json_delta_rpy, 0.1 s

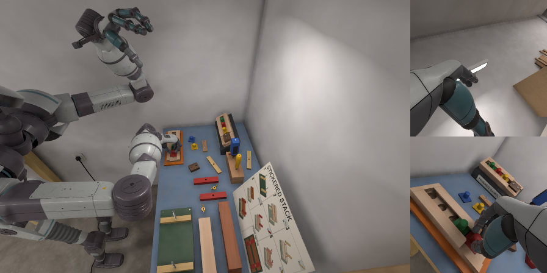R 614 266 64, 2 0 -100, 94 34 2, 16, tips 22 41 153, 35 78 155, 9 77 155. L 615 84 755, 71 -46 -54, -38 40 -83, 119, tips 21 14 152, 30 -130 154, 6 -130 154. Base. Camera 757 -545 962, 6 71 -70, 99 -10 -1

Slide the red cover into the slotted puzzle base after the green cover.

{"right": {"position": {"x": 7.1, "y": 1.9, "z": 8.1}, "rotation": {"roll": 0.0, "pitch": 0.0, "yaw": -1.0}, "grip": 0.19, "thumb": {"thumb_x": 0.0, "thumb_y": -4.1, "thumb_z": -0.1}, "index": {"index_x": 0.0, "index_y": 4.4, "index_z": 0.0}, "middle": {"middle_x": 0.0, "middle_y": 4.2, "middle_z": 0.0}}}
